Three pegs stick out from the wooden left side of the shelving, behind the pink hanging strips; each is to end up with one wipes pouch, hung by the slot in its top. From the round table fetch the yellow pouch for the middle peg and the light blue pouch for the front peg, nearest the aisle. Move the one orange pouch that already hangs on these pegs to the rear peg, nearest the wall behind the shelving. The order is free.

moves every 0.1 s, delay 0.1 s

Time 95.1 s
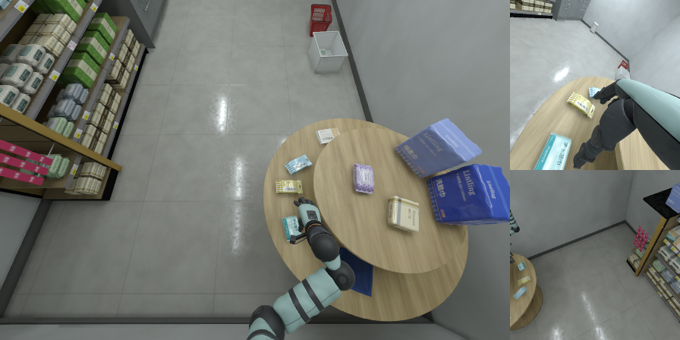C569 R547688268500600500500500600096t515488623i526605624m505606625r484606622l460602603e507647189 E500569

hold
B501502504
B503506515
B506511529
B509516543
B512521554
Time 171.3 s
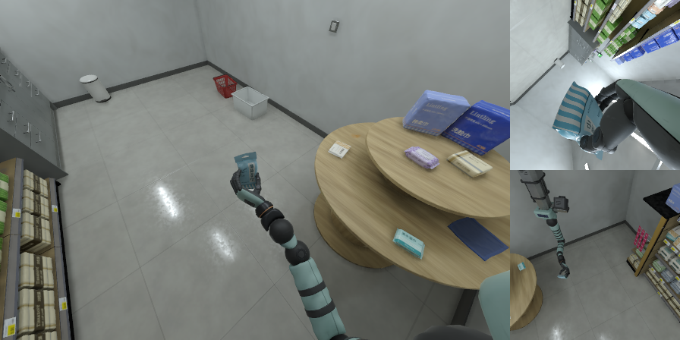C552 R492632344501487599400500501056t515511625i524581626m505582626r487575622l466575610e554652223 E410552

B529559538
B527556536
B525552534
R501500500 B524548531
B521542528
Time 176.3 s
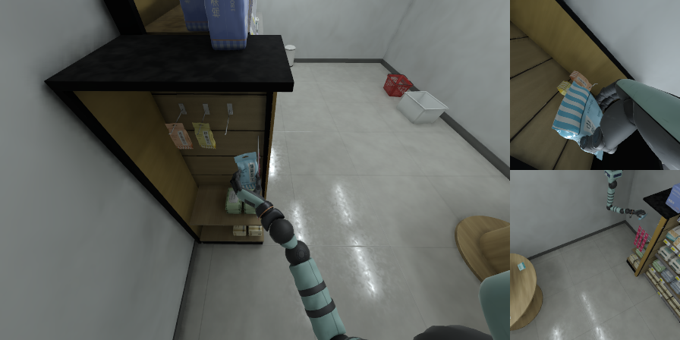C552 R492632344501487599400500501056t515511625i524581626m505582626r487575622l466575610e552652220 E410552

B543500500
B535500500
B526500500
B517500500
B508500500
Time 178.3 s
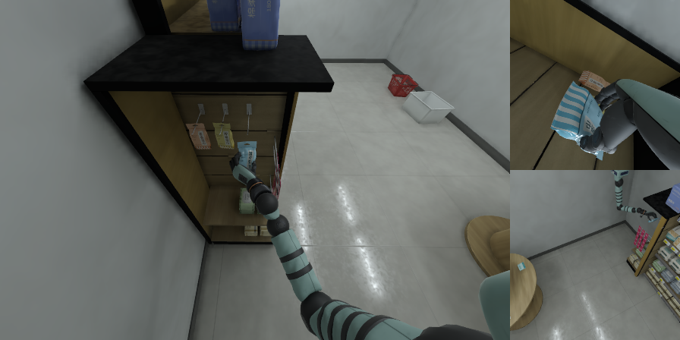C552 R489640368516515598402492517056t515511625i524581626m505582626r487575622l466575610e543651242 E410552

hold
hold
hold
R499491499
R499482500
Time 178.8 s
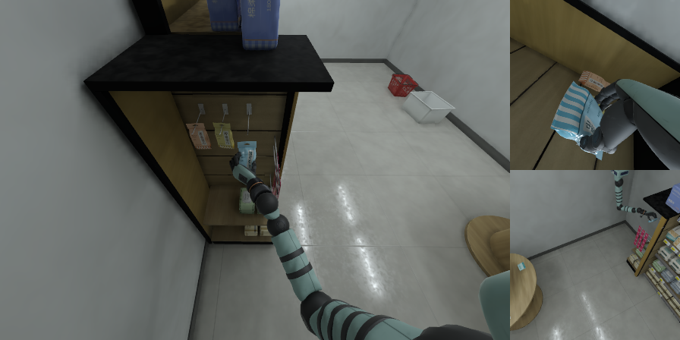C552 R489638368515515598402492517056t515511625i524581626m505582626r487575622l466575610e543651242 E410552

R500481504
R501486507500501500500
R500489510
R500493510
R501496506
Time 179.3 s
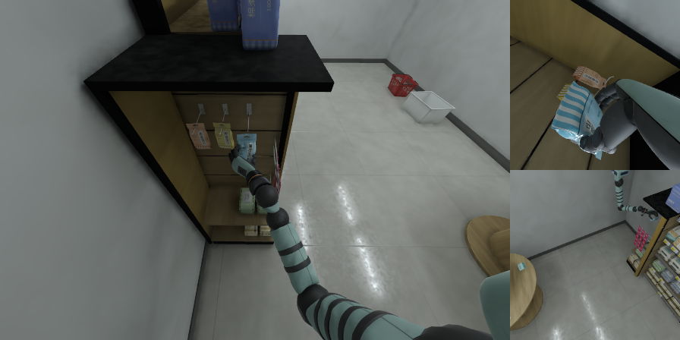C552 R489631372516515598402492518056t515511625i524581626m505582626r487575622l466575610e541650248 E410552

hold
hold
R499501502
R499502505
R499502505
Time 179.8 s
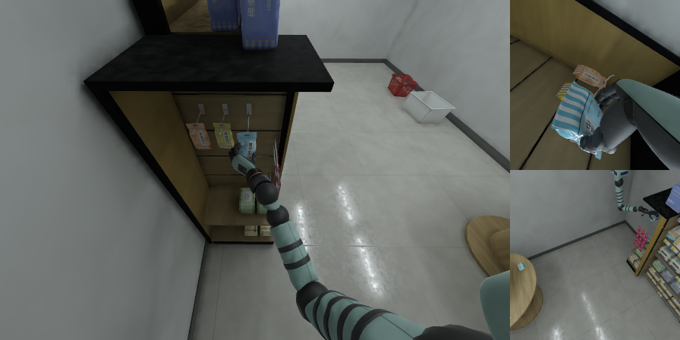C552 R489631373516515598402492517056t515511625i524581626m505582626r487575622l466575610e541650248 E410552

R500503504
R500503505
R500503506
R500503506
R500503506
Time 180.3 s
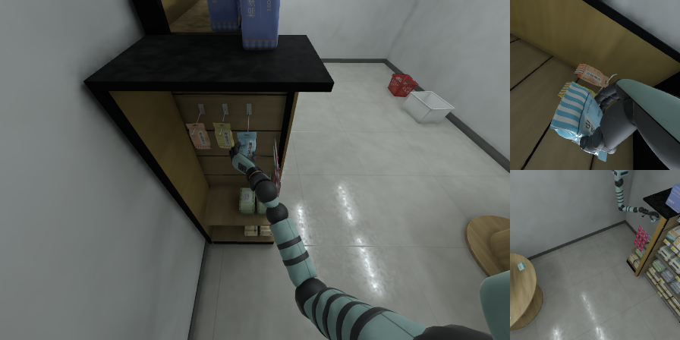C552 R489633376516515598402492518056t515511625i524581626m505582626r487575622l466575610e540650250 E410552

R500503506
R500504506
hold
hold
hold
